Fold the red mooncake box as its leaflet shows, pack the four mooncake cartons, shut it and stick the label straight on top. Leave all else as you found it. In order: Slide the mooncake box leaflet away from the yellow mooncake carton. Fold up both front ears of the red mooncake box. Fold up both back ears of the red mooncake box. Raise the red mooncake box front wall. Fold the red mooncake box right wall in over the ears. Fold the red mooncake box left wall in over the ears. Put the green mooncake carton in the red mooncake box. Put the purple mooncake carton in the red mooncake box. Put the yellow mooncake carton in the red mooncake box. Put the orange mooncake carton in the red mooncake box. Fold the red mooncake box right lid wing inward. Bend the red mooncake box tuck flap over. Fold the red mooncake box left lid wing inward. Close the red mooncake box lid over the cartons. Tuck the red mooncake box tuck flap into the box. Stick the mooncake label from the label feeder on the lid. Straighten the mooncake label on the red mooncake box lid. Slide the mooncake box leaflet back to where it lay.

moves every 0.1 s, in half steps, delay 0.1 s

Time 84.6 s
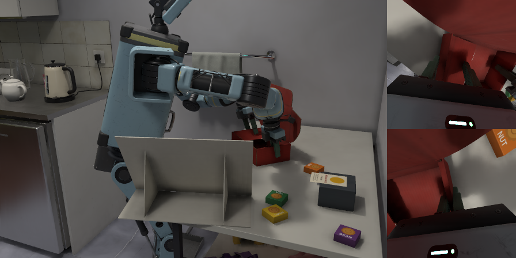C519 R585650605520598508533501406009e547566536 L567644655529594483533473409056e499617715

L496542514534500512485
L496540518530500506500
L498530518526502496500
L500514516526504486500
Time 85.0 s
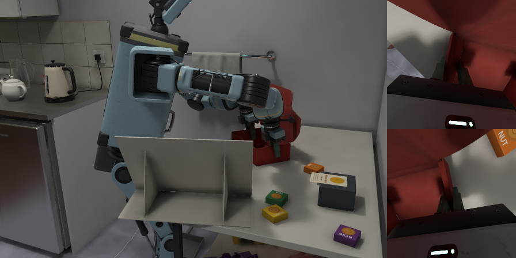C519 R584650606520598508533501406009e547566536 L567651657522597506534498406029e504615709

L500506518530504482500
L502504520532504480500
L504502520534504478500
L504500520534504478500
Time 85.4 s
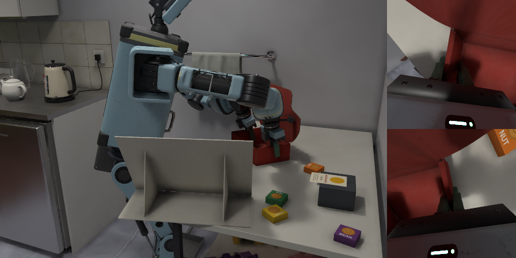C519 R584650606520598508533501406009e547566536 L567651658535591523531512406032e505614708

L504498520536504478500
L504496520536502478500
L506496518534502478500e512490492
L504506514524500486496
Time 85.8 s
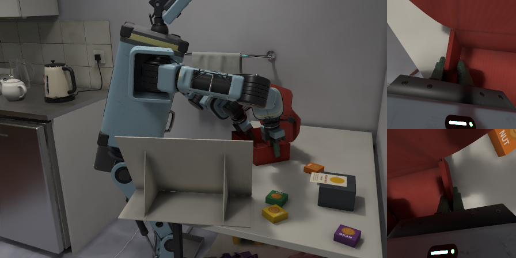C519 R584650606520598508533501405009e547566537 L567650660550578539531526409031e506614707

L502514512514498494509
L500518510
hold
L500514508502498502490
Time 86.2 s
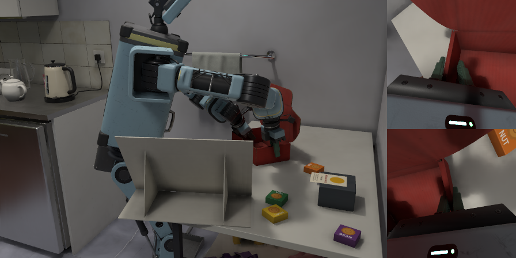C519 R584650606520598508532501405009e547566537 L568650661555570546532533411031e507613706

L500512508
hold
L500512506504498502492
hold
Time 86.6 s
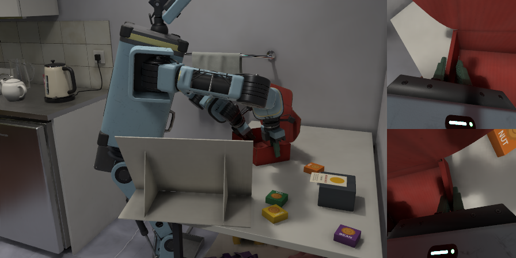C519 R584650606520598508532501405009e547566537 L568650661555570545532532411025e507613707

hold
L500512508
L500518508
L500524508
